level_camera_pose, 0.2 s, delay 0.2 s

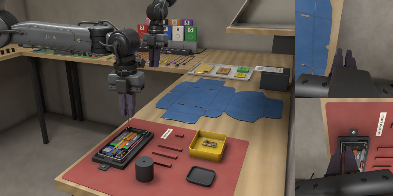R -66 350 763, 0 100 0, 96 0 -28, 12. L 20 299 1120, -8 99 -15, -90 0 44, 10. Base. Camera 426, -1 37 93, 100 2 0
R483587441500600500596500472012 L505575530492599485410500544010 B500500500

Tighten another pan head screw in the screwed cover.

R483587441500600500583500556000
